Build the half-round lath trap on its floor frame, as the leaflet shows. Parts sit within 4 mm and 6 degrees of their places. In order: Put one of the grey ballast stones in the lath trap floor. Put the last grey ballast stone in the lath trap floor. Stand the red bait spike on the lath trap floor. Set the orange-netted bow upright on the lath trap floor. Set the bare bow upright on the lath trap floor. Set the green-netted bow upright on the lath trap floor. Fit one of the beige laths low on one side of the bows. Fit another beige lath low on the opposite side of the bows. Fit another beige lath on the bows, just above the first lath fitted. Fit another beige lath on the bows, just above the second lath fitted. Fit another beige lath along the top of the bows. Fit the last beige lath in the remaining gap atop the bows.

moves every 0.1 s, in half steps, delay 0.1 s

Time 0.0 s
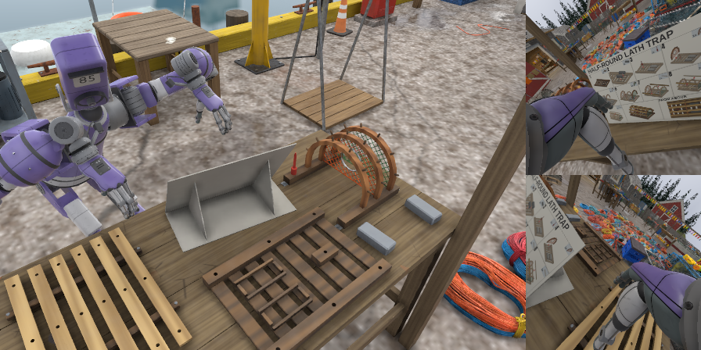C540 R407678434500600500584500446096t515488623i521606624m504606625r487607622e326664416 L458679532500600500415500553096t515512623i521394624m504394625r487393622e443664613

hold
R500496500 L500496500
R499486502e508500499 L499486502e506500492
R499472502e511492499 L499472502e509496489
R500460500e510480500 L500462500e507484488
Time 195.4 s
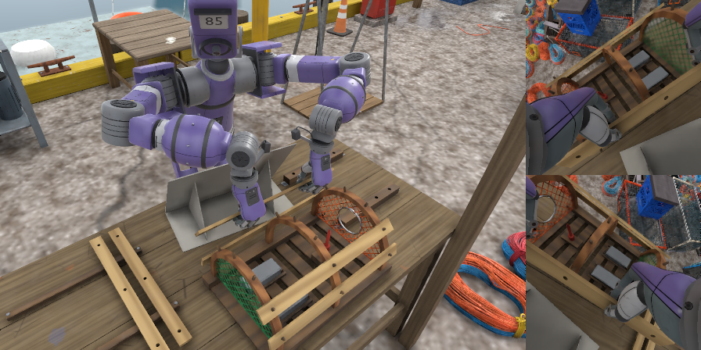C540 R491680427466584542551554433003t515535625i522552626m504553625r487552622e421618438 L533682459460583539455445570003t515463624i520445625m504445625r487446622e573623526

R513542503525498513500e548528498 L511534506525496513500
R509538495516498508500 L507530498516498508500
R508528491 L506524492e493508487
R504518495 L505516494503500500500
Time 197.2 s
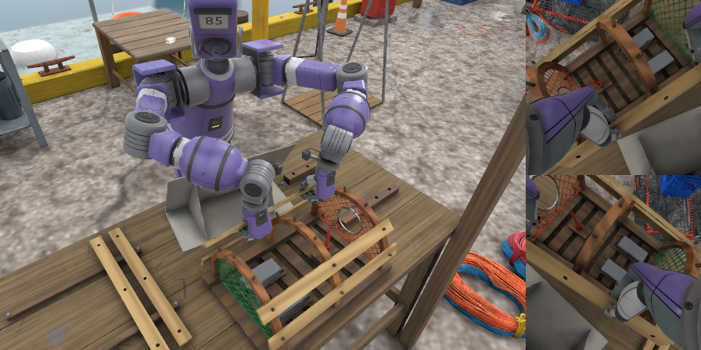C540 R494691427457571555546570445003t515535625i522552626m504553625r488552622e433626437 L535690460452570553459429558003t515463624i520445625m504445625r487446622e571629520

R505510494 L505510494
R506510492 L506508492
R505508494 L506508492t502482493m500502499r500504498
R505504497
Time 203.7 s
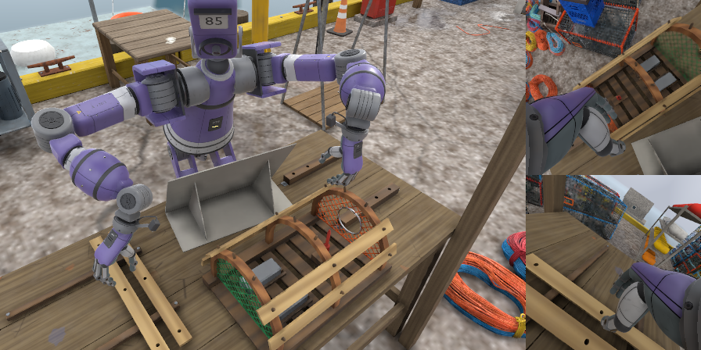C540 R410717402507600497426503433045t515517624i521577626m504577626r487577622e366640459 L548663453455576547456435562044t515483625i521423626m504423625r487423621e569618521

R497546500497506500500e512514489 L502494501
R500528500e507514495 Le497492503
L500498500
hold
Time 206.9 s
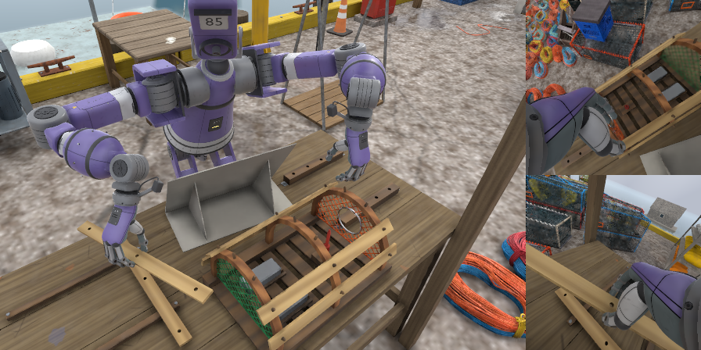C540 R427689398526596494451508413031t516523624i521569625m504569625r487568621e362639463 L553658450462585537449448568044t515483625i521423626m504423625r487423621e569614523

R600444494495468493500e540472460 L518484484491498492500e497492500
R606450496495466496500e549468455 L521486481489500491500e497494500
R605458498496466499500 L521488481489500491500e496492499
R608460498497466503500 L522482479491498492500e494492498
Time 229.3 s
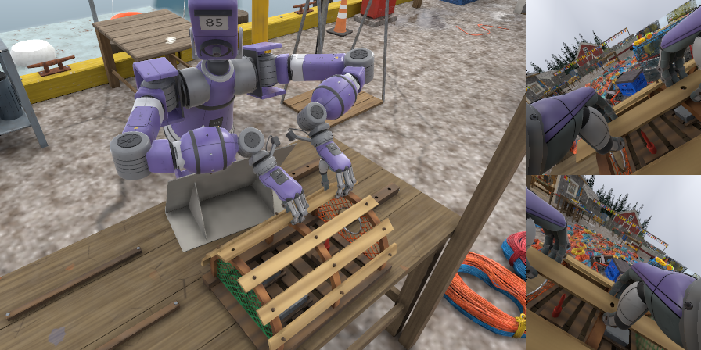C540 R525680427524596487563474427031t515523624i521569626m504569625r487569622e423640435 L554681450508596474441526576032t515477625i521430625m504430625r487431621e581627542

L501508498
hold
R500500500
hold
R500502500
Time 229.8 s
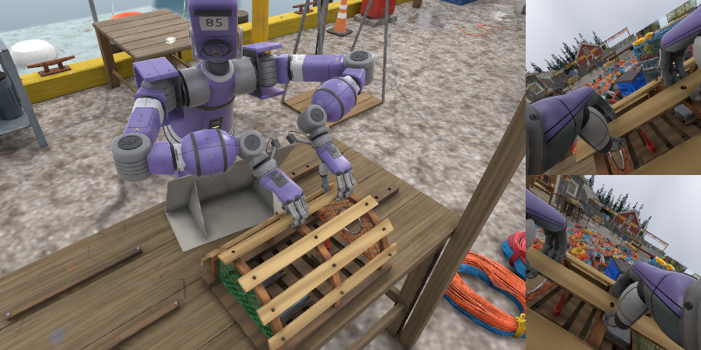C540 R525681427524596487563474427031t515523624i521569626m504569625r487569622e424641435 L554682450508596474441526576032t515477625i521430625m504430625r487431621e581628542

R501508498 L501508498
R503516497t500513497i500492498m500496498r500498499 L503516497t501491498i499505499m500502499r500501500e498502493
R503514497t500505499i500497499m500499499r500499500 L503516497t500497500i500502500m500501500
Rt500499500i500501500m500501501r500501500 Lt500501500i500499500m500499500r500499500
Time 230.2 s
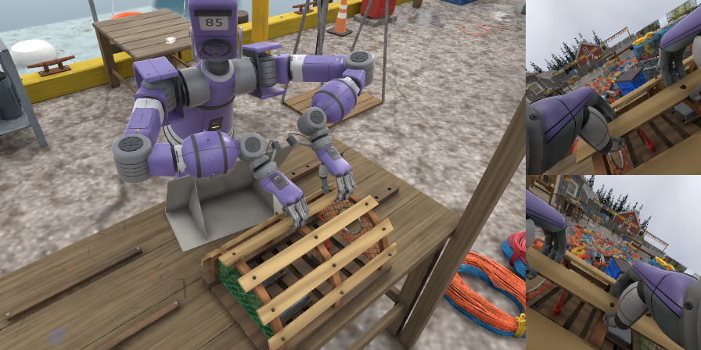C540 R526683427524596487563474427031t515523624i521569626m504569625r487569622e424642435 L555684450508596474441526576032t515477625i521430625m504430625r487431621e581628541

Ri500502500m500502501r500502500 Lt500501500i500499500m500498500
Rt500499500i500503500m500503501r500503500 Lt500502500i500498500m500498500r500498500
Rt500499500i500503500m500504501r500503500 Lt500502500i500497500m500497500r500497500
Rt500495500i500506500m500509501r500507500 L501500498t500506500i500494500m500495500r500493500
Rt500494500i500506500m500511502r500507500 Lt500504500i500496500
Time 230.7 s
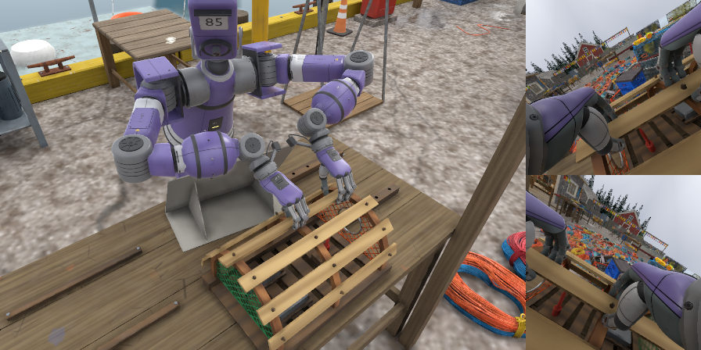C540 R526683427524596487563474427036t515520624i521572625m504569624r487571622e424642435 L555685450508596474441526576037t515480625i521428625m504428625r487428622e581628541

Rt500497500i500504500m500510502r500505500 Li500497500m500497500
Rm500507501
Rt500501500
hold
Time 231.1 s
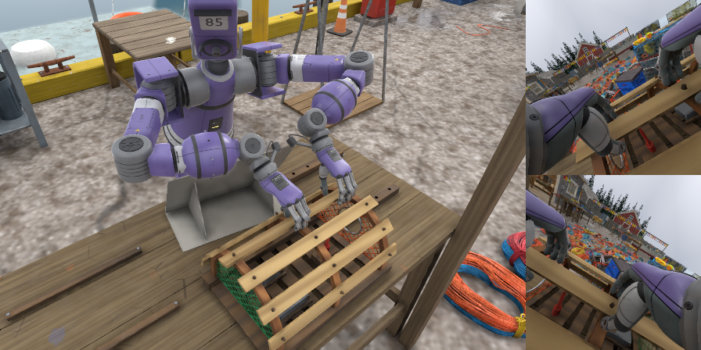C540 R526684427524596487563474427048t515515624i521577625m504580625r487578622e424642435 L555685450508596474441526576045t515484625i521423625m504423625r487422622e581628541

Rm499501500
Rm499500500
Rm500499501
R500498500t500497500i500503500m500501501r500503500 L500496500
R496484502 L499482504
R491464505t500498500m500501500 L497462510
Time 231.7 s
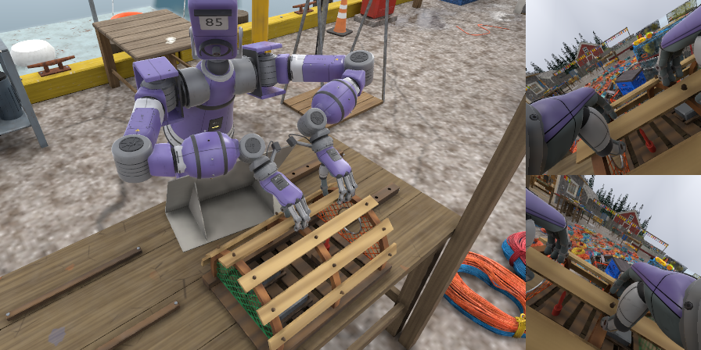C540 R526683427524596487563474427050t515515624i521579625m504581626r487580622e424642435 L555684450508596474441526576046t515484625i521423625m504423625r487422622e580628541

R486444511m500499499 L493444518
R480432518t500497500i500503500m500501499r500503500e486460501 L489436527t500502499i500498500m500498500r500498500e497466523
R478424531t500492500i500508500m500507500r500508500e487450503 L482424535t500508499i500492500m500492500r500492500
R474418541t500487500i500513500m500513500r500513500 L476420542t500513500i500487500m500487500r500487500
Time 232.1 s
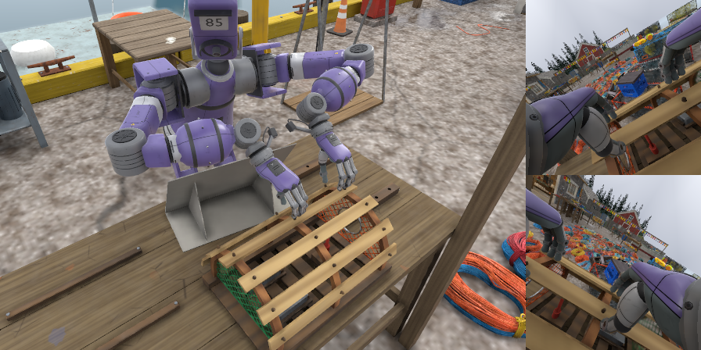C540 R522672429524596487563474427055t515512624i521582625m504582625r487582622e422637435 L553673454508596473441526576048t515485624i521422625m504422625r487421622e581624545

R473416545t500487500i500513500m500513500r500513500 L472418547t500516500i500484500m500484500r500484500
R475422544t500491500 L473422545t500512500i500488500m500488500
R479442535 L479440535
R485458524 L487458523e495476516
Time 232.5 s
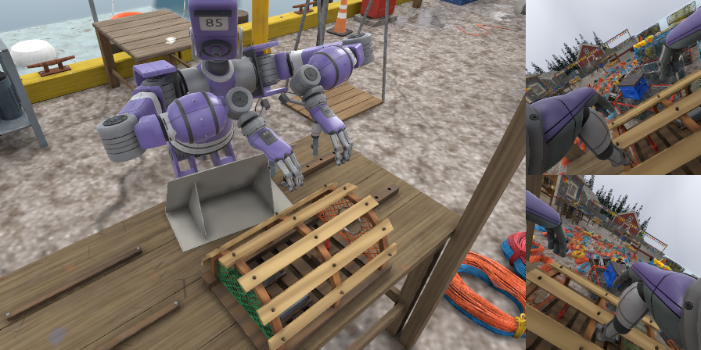C540 R517655439524596487563474427083t515498625i521596626m504596625r487597622e419628436 L548656463509596473441527576082t515501624i521404625m504405625r487404622e580617551

R493478512 L493478512
hold
hold
hold
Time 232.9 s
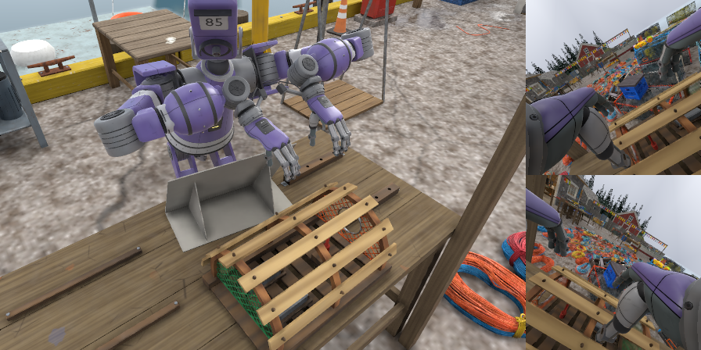C540 R515651441524596487563474427084t515497625i521596626m504596625r487597622e419624436 L546652466508596474441526576084t515503624i521404625m503404625r487404622e579613554

hold
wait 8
R500498500
hold
hold
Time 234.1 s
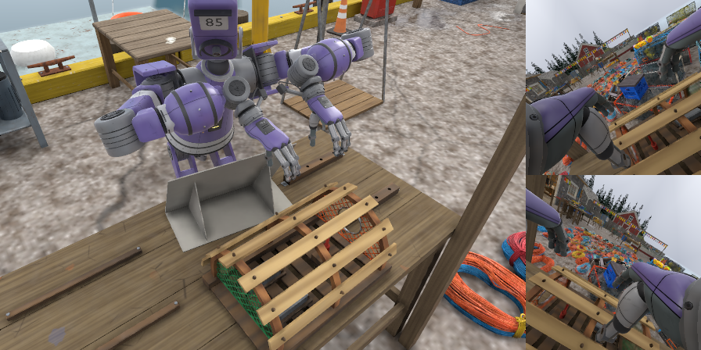C540 R516651441524596487563475427084t515497625i521596626m504596625r487597622e419624436 L547652465508596474441526576084t515503624i521404625m503404625r487404622e579613554

done
